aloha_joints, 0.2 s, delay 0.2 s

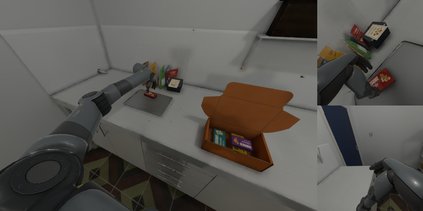R joints -41 57 104 143 -112 107 -82, 267 -472 350, 74 -13 -66, -10 -99 9, 96, tips 17 -13 122, 29 106 123, 6 107 125, -18 107 121. L joints 63 52 -50 55 67 -55 3, 775 398 68, 2 12 -99, -99 16 0, 57, tips 17 -10 124, 27 -84 125, 6 -84 125, -13 -40 67. Torso joints 625. Base. Head 24 40. Camera 128 35 510, 70 32 -64, 41 -91 0
[1.097, 0.915, -0.876, 0.966, 1.169, -0.961, 0.047, 0.60, 0.017, -0.010, 0.124, 0.027, -0.084, 0.125, 0.006, -0.084, 0.125, -0.013, -0.040, 0.067, -0.724, 0.991, 1.816, 2.495, -1.952, 1.870, -1.435, 1.00, 0.017, -0.013, 0.122, 0.029, 0.106, 0.123, 0.006, 0.107, 0.125, -0.018, 0.107, 0.121, 0.625, 0.000, 0.000, 0.000, 0.425, 0.690]

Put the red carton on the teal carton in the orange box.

[1.069, 0.920, -0.877, 0.997, 1.152, -0.946, 0.073, 0.65, 0.017, -0.008, 0.124, 0.027, -0.086, 0.124, 0.006, -0.086, 0.125, -0.013, -0.040, 0.067, -0.724, 0.991, 1.816, 2.495, -1.952, 1.870, -1.435, 1.00, 0.017, -0.013, 0.122, 0.029, 0.106, 0.124, 0.006, 0.107, 0.125, -0.018, 0.107, 0.121, 0.625, 0.000, 0.000, 0.000, 0.423, 0.691]
